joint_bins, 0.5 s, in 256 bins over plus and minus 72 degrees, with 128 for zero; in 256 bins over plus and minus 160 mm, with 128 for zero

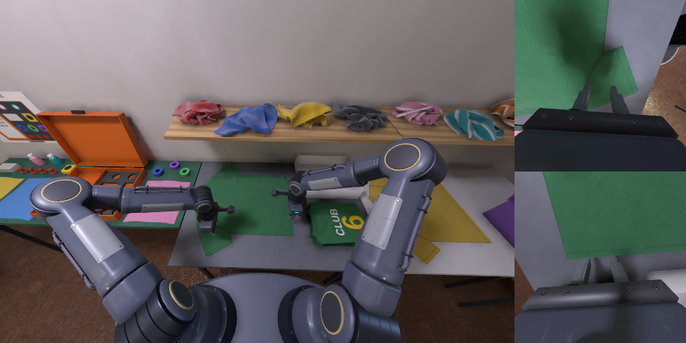R joints 11 47 21 109 -57 43 -36, 440 -154 61, 0 0 -100, 100 -3 0, 36. L joints 42 55 55 124 -82 63 -23, 367 184 63, -1 0 -100, -100 3 1, 36. Torso joints 522. Base. Head 0 48. Camera 57 1 773, 67 0 -75, 0 -100 0

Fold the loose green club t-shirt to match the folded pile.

128 129 128 126 128 129 127 84 128 129 128 126 128 128 127 84 128 75 128 128 128 128
